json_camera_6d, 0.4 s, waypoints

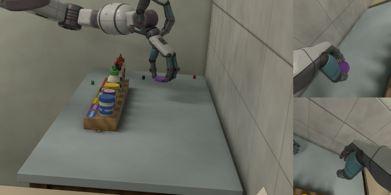R 23 -234 1520, -6 95 29, 98 11 -14, 46, tips 21 24 153, 34 91 154, 9 91 154. L 63 -92 1864, -7 96 28, -81 -22 54, 48, tips 21 -23 153, 34 -91 155, 9 -92 154. Base. Camera 554, 7 -95 -29
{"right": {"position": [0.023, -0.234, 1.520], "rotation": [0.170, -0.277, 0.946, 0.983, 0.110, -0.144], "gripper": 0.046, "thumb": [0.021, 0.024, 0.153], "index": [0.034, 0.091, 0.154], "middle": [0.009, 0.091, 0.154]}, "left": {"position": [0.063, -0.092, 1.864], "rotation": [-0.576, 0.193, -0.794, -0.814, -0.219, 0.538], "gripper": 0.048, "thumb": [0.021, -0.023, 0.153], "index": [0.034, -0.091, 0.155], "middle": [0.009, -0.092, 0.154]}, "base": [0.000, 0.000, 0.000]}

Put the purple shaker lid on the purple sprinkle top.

{"right": {"position": [0.023, -0.234, 1.520], "rotation": [0.170, -0.277, 0.946, 0.983, 0.110, -0.144], "gripper": 0.046, "thumb": [0.021, 0.024, 0.153], "index": [0.034, 0.091, 0.154], "middle": [0.009, 0.091, 0.154]}, "left": {"position": [0.008, -0.091, 1.780], "rotation": [-0.573, 0.178, -0.800, -0.814, -0.242, 0.529], "gripper": 0.033, "thumb": [0.022, -0.032, 0.151], "index": [0.033, -0.086, 0.154], "middle": [0.009, -0.087, 0.153]}, "base": [0.000, 0.000, 0.000]}
